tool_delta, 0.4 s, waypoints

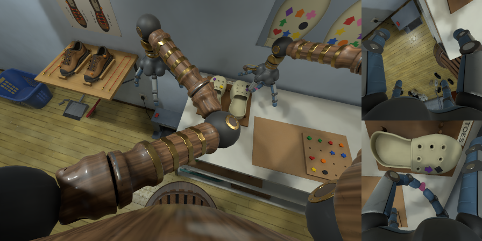R 438 730 610, 0 100 0, 84 0 55, 18, tips 0 -18 162, 137 0 165, 0 19 162, -137 0 165. L -109 601 535, 0 100 0, 100 0 -4, 195, tips 0 110 179, 110 0 179, 0 -110 179, -110 0 179. Base. Camera 858, 0 88 48, 100 0 0

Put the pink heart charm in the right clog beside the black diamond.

R575495506500501500498t500501499i503500497m500498499r500500500 L500500500 B500500500
